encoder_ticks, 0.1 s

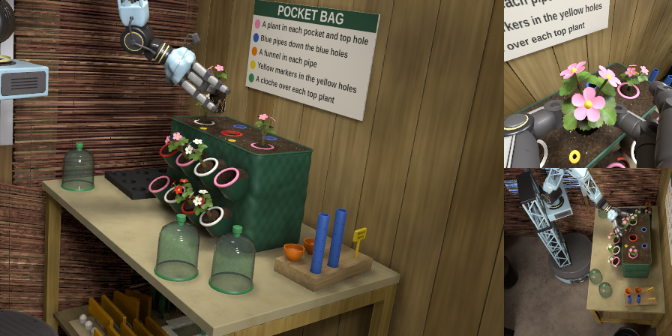R joints 52 27 19 141 26 -55 82, 534 -431 414, 52 -73 -45, -84 -54 -10, 7, tips 0 -17 158, 30 95 176, 0 13 160, -30 105 172. Torso joints 610. Camera -953 -1412 682, 84 47 -27, 52 -85 11
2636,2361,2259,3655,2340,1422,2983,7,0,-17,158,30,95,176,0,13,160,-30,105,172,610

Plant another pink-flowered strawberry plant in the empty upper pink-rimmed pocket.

2728,2407,2240,3656,2122,1369,3038,0,0,-15,156,30,95,176,0,7,157,-30,108,170,611
